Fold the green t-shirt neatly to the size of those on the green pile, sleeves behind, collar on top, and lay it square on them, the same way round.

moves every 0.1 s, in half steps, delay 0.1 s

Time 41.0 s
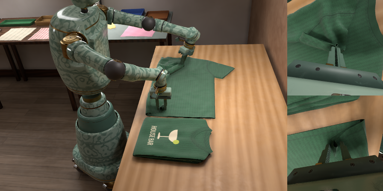C534 R503746581500600500401500516030e454656541 L541738694467594506566519572004e491669711

R499498502500500500494
hold
hold
hold
R498500499500500500494
hold
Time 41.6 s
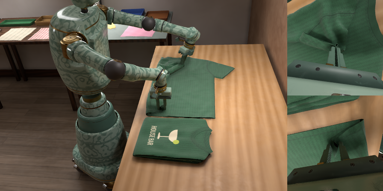C534 R503746581500600500401500516017e454656541 L541738694467594506566519572004e491669711

hold
R500498500
R500498500500500500491
R500498500500500500491
R500500500500500500495
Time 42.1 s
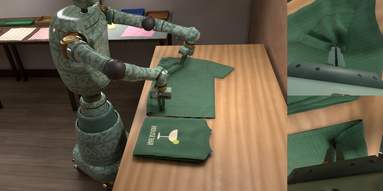C534 R503746581500600500401500516007e454656541 L541738694467594506566519572004e491669711

hold
hold
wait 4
R497494498
R496488495
R495480490
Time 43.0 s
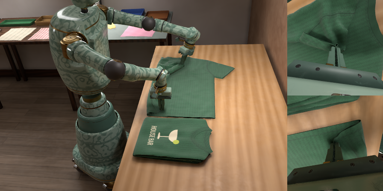C534 R503745581500600500401500516003e454656541 L541738694466594506566519572004e491669711

R493476489
R495478490
R495484492
hold
hold
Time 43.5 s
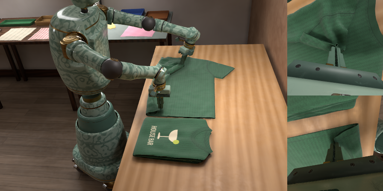C534 R502740578500600500401500516003e451653538 L541738694467594506566519572004e491669711

hold
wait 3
R494496499e502490501
R490494496501500503500e498490496
R487492494501500506500
R485492493500500507500
